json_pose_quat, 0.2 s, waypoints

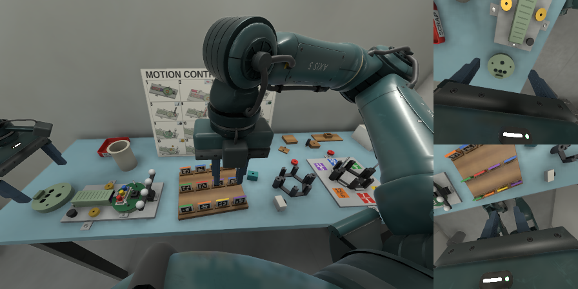R 274 -107 177, 0 0 -100, -28 -96 0, 33. L 474 315 106, 0 0 -100, -96 27 0, 105. Base. Head -19 40. Camera 110 -27 414, 72 -25 -64, -32 -95 0
{"right": {"position": [0.274, -0.107, 0.177], "rotation": [0.001, -0.990, 0.140, 0.001], "gripper": 0.033}, "left": {"position": [0.474, 0.315, 0.106], "rotation": [0.001, 0.605, -0.796, 0.002], "gripper": 0.105}, "base": [0.000, 0.000, 0.000], "head": [-0.329, 0.700]}

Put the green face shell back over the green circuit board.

{"left": {"position": [0.486, 0.348, 0.084], "rotation": [0.000, 0.606, -0.796, 0.001]}}
